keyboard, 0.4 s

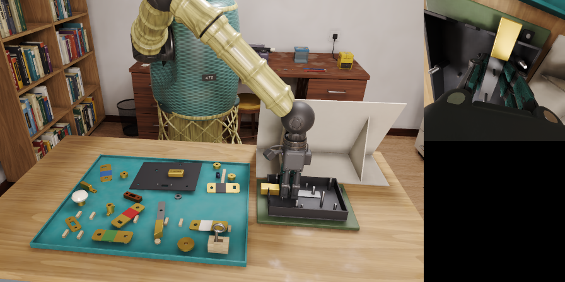R 225 605 822, 0 100 0, 12 0 99, 35. Base. Camera 641, 0 48 88, 100 0 0

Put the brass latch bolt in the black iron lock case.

> a7 r37 s2 q2
